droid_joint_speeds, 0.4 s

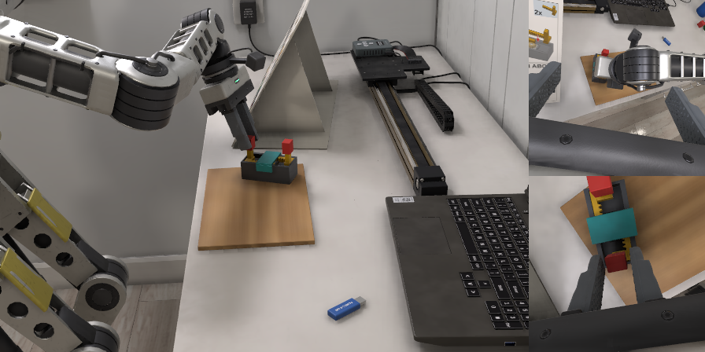R joints 68 13 -81 92 -131 98 99, 473 -28 818, 30 -15 -94, -42 -91 1, 28. L joints 76 64 -45 142 -98 69 52, 374 113 1092, 58 -57 -58, -55 -80 24, 110. Torso joints 356. Base. Camera 419 -1223 1324, 6 90 -44, 99 -9 -5

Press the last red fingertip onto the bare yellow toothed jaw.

[0.45, -0.02, -0.06, 0.24, 0.48, 0.19, 0.27, 0.30, -0.01, 0.00, 0.00, 0.00, -0.01, -0.01, 0.00, 0.00, 0.003, 0.000, 0.000, 0.000]
